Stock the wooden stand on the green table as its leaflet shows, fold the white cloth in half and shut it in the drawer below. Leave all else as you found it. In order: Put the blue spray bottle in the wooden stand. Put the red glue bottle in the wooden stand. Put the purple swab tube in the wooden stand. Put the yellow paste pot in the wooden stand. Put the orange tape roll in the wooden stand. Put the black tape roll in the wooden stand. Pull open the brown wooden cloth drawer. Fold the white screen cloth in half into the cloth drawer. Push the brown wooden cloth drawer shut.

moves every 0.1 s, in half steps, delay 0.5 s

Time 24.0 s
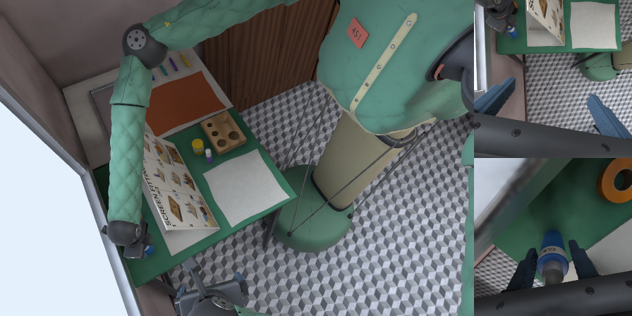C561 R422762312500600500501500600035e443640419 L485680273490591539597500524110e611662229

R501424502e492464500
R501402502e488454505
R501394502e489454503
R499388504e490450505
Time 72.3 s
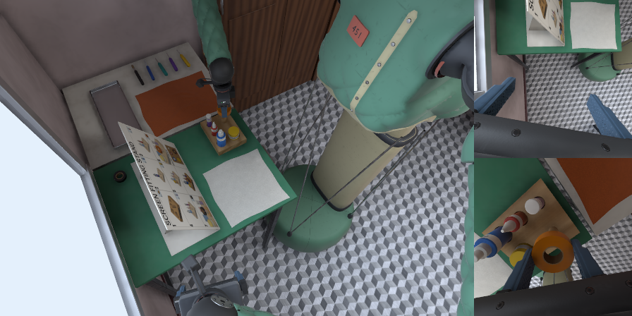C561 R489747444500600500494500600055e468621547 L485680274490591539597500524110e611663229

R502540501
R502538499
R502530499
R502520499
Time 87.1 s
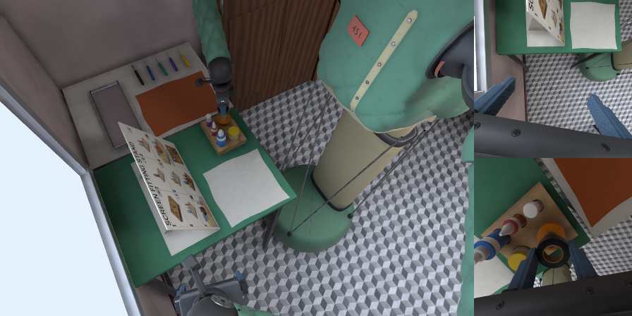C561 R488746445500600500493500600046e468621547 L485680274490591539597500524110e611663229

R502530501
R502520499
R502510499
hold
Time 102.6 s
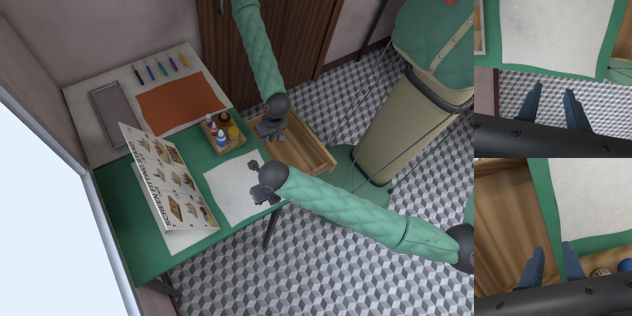C561 R525755408493600496412492454028e509645520 L523743346498600507591499542034e641689295

R456496472501500498500e498508458 L495514511
R479496487e500508473 L498504506498500501500
R497496497500500500500
hold
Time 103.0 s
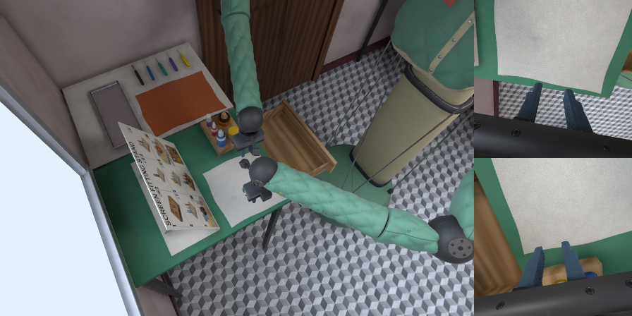C561 R506756396498600499411498454028e507644509 L519752352500600502590499544034e635691301

hold
R504498499
hold
R505498497 L502498499
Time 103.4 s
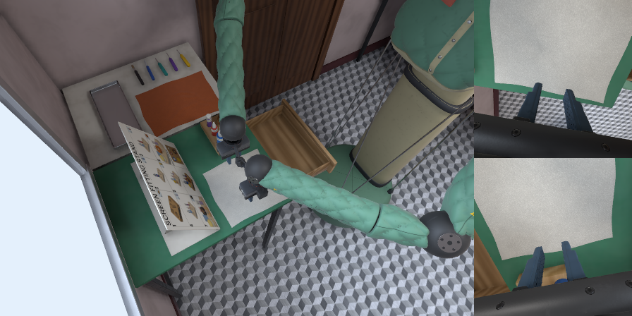C561 R498756391500600500411500455028e506644505 L517755354500600499589500545034e634692303

R506498495 L503498497
hold
hold
hold
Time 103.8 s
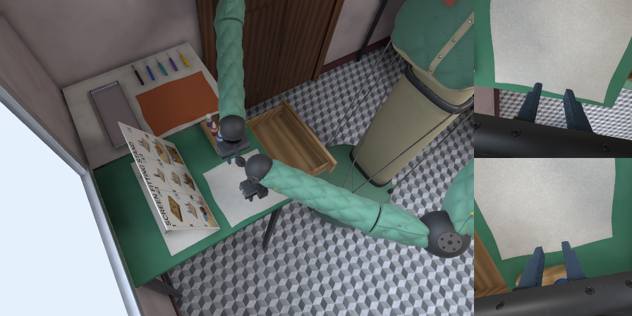C561 R498756391500600500411500455028e506644505 L517755354500600499589500545034e634692303

R502510501500500500506 L502512501
R504526501 L502528501
R505544504 L502546501
R503554503 L502556501
R502550501e509532469 L502552499
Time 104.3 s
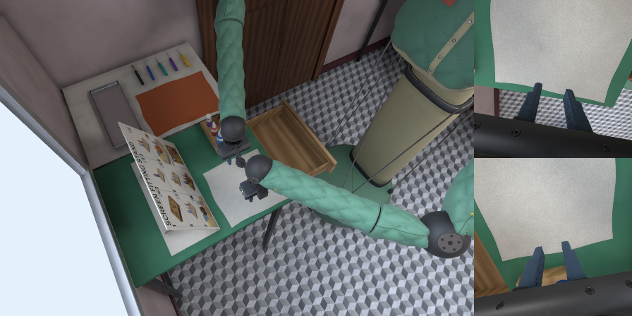C561 R498756391500600500411500455028e506644505 L518755353500600499589500545034e634692303

R504540501 L504540499
R502524499 L502526501
R504516501 L502516501
R502506501 L502506499
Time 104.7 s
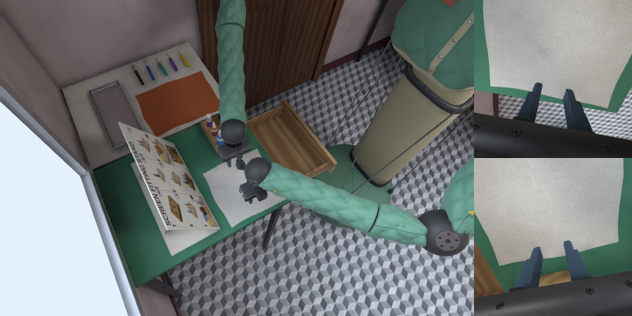C561 R498764391500600500411500455034e508650503 L517763353500600500589500545034e634695306

hold
hold
hold
R502500501502502501493 L502500499500500500493
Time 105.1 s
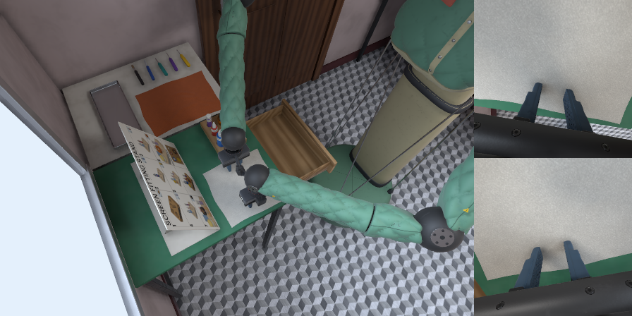C561 R498772391500600500411500455034e509653501 L517772353500600500589500545034e634697308

hold
R502500501500500500493 L504500499500500500493
L502500499500500500493
R504500501500500500493
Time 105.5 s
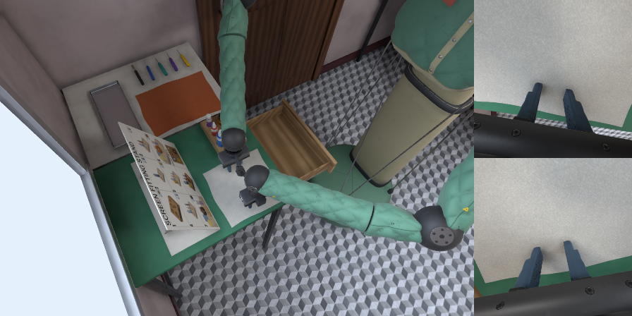C561 R498772391500600500411500455034e509653501 L517773353500600500589500545034e634697308

L502500499500500500493
R504500501500500500493
L504500499500500500494
R504500501502500501494
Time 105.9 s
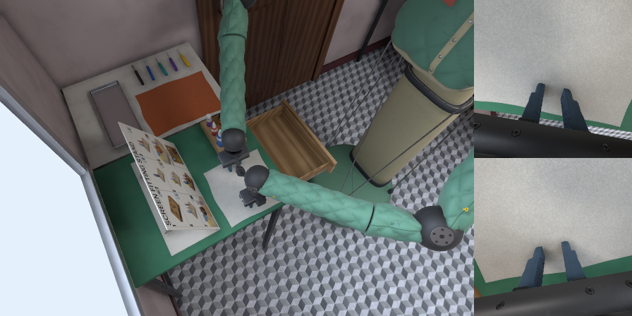C561 R498772391500600500411500455027e509653501 L517773353500600500589500545021e634697308

L502500499500500500497
R502500501500500500497
L504500499500500500497
R504500501500500500497
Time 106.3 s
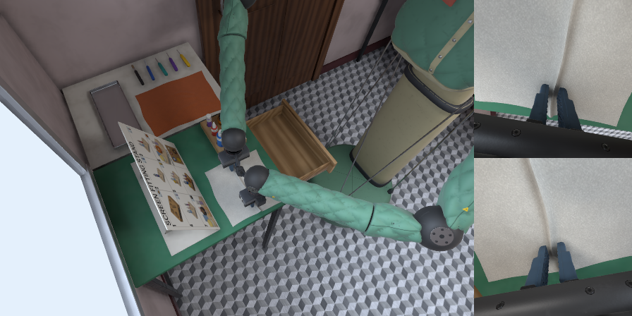C561 R498772391500600500411500455015e509653501 L517773353500600500589500545008e634697308

hold
hold
hold
R502486501 L502486501
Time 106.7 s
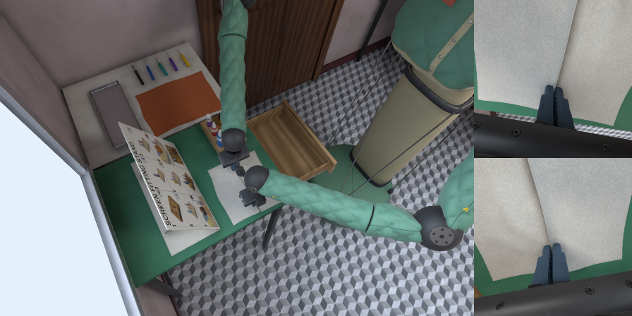C561 R498772391500600500411500455003e509653501 L517773353500600500589500545002e634697308

R502468501 L502468501
R502442501 L502442499
R504426499e489466503 L504424499
R504412499e487460502 L504410501
R506408502e488460507 L508410502500498500500
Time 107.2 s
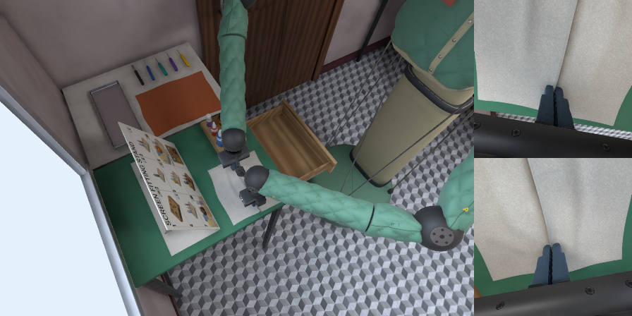C561 R498772391500600500411500455002e509653501 L517772353500600500589500545002e634697308

R512406508e489460516 L514410508
R523416519500498500500e493464523 L526416518
R544436536 L544434536
R559458549502498499500 L560460549500498500500
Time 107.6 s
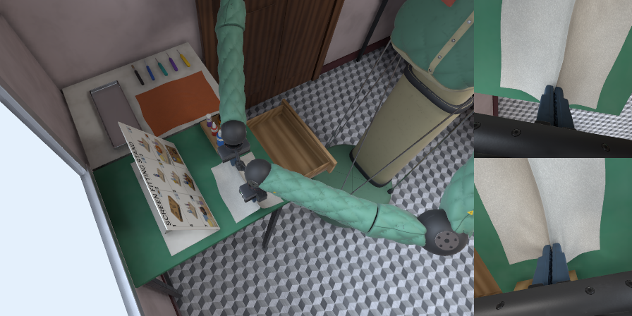C561 R498757391500600500411500455002e506645505 L517757354500600500589500545002e634693304

R567478555502498499500 L571480557
R568490558500498500500e508498544 L572492561501498498500
R565500563500496500500e510500545 L567500564501498498500
R560504570e512502550 L562504571501498498500
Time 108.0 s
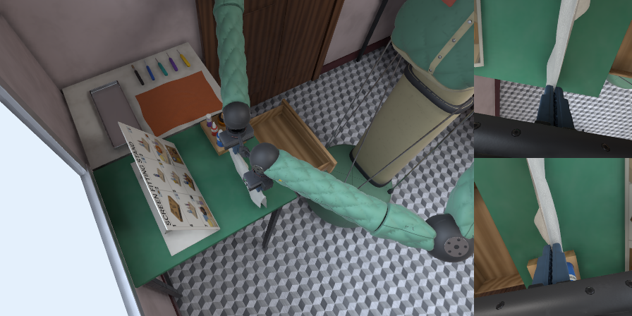C561 R503740396500600499411499454002e505636514 L523740358499600500589501546002e636690300

R549506575 L551504576500498500500
R541506579 L543508580500498500500
R531506578501498498500 L534508581
R523506571 L524508572500498500500
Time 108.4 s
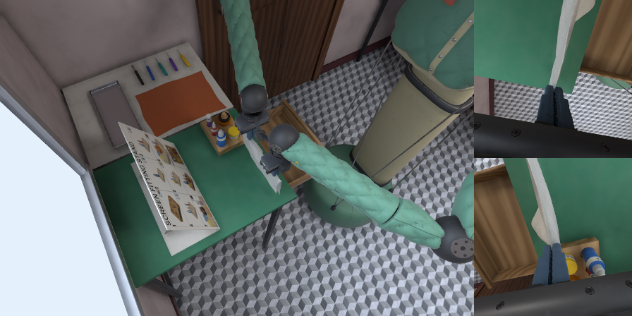C561 R518737409499600500412499452002e507634526 L538737372500600500588500547002e642695300

R515506555502498501500 L515504555
R510504536 L510502536
R506500516 L506502516
hold
